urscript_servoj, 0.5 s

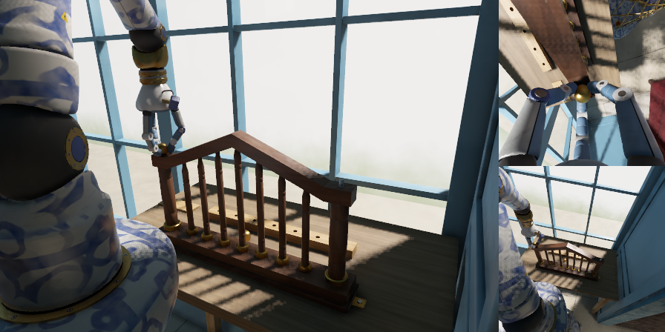R joints -31 18 -4 112 2 51 -105, 422 189 251, -1 0 -100, -65 76 0, 19, tips 0 -17 147, 17 8 147, -15 9 147. Torso joints 571. Base. Camera -115 -400 473, 79 51 -34, 53 -85 -4
servoj([-0.5330, 0.3117, -0.0625, 1.9538, 0.0289, 0.8831, -1.8252])
rq_move(220)
set_thumb([0.000, -0.017, 0.147])
set_index([0.017, 0.008, 0.147])
set_middle([-0.015, 0.009, 0.147])
set_torso([0.571])
set_base([0.000, 0.000, 0.0000])

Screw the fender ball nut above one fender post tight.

servoj([-0.6989, 0.3193, -0.2521, 1.9552, 0.0991, 0.8821, -0.7895])
rq_move(213)
set_thumb([0.000, 0.013, 0.127])
set_index([-0.021, -0.010, 0.116])
set_middle([0.020, -0.012, 0.116])
set_base([0.000, 0.000, 0.0001])
